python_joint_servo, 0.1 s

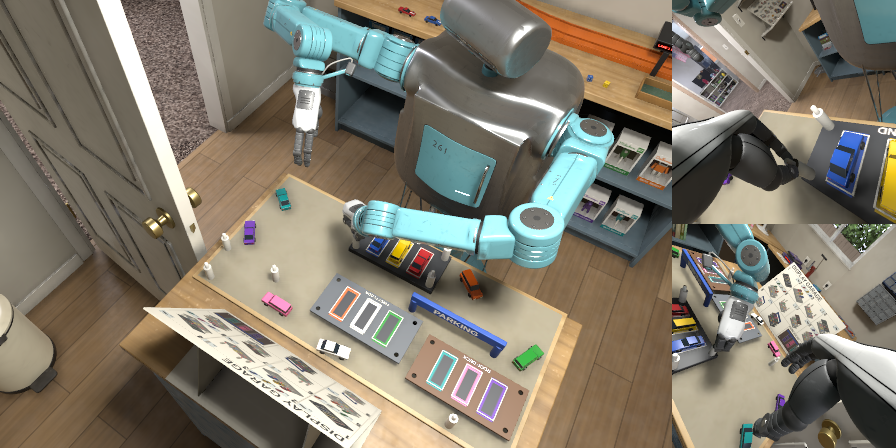R joints 128 76 -89 133 95 -75 35, 402 -249 1110, 0 0 -100, 90 44 0, 80, tips 15 0 124, 21 94 125, 4 94 125. L joints 104 9 -103 82 128 -53 -56, 428 -87 941, -1 -2 -100, 41 91 -2, 0, tips 15 -37 124, 16 -57 124, 6 -44 66. Torso joints 269. Base. Camera 1009 279 1910, -48 -35 -81, -62 79 2
right.servo_j([2.231, 1.328, -1.549, 2.322, 1.658, -1.315, 0.603])
right.gripper.move(0.080)
right.move_thumb(0.015, 0.000, 0.124)
right.move_index(0.021, 0.094, 0.125)
right.move_middle(0.004, 0.094, 0.125)
left.servo_j([1.808, 0.151, -1.795, 1.436, 2.230, -0.918, -0.971])
left.gripper.move(0.000)
left.move_thumb(0.015, -0.037, 0.124)
left.move_index(0.016, -0.057, 0.124)
left.move_middle(0.006, -0.044, 0.066)
torso.move(0.269)
base.move(0.000, 0.000, 0.000)

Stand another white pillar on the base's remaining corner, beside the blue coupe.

right.servo_j([2.230, 1.327, -1.550, 2.317, 1.658, -1.314, 0.599])
right.move_thumb(0.015, -0.001, 0.124)
left.servo_j([1.788, 0.140, -1.805, 1.420, 2.218, -0.914, -0.978])
left.move_thumb(0.016, -0.041, 0.123)
left.move_index(0.017, -0.054, 0.123)
